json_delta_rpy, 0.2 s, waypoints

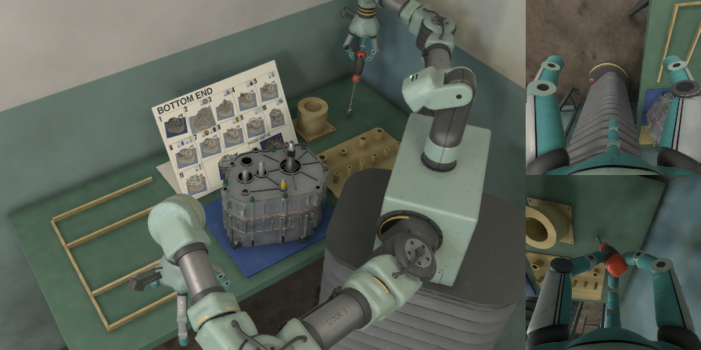R 328 -746 203, 0 -1 -100, -83 -55 0, 33, tips 0 -25 146, 20 12 146, -22 13 146. L 409 367 313, 0 0 -100, 98 -19 0, 142, tips 0 82 146, 71 -41 147, -71 -41 147. Base. Camera 53 927 1295, 24 -67 -70, -94 -35 0

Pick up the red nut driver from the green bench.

{"right": {"position": {"x": 0.0, "y": 0.0, "z": -0.1}, "grip": 0.19, "thumb": {"thumb_x": 0.0, "thumb_y": 3.0, "thumb_z": -1.0}, "index": {"index_x": -3.0, "index_y": -2.0, "index_z": -1.0}, "middle": {"middle_x": 4.0, "middle_y": -2.0, "middle_z": -1.0}}, "left": {"position": {"x": 0.1, "y": 0.0, "z": 0.0}, "rotation": {"roll": -0.1, "pitch": 0.0, "yaw": 0.0}, "thumb": {"thumb_x": 0.0, "thumb_y": 0.0, "thumb_z": 0.4}, "index": {"index_x": -0.1, "index_y": 0.0, "index_z": 0.0}, "middle": {"middle_x": 0.3, "middle_y": 0.5, "middle_z": -0.1}}, "base": {"forward": 0.0, "left": -0.1, "turn_left": 0.0}}
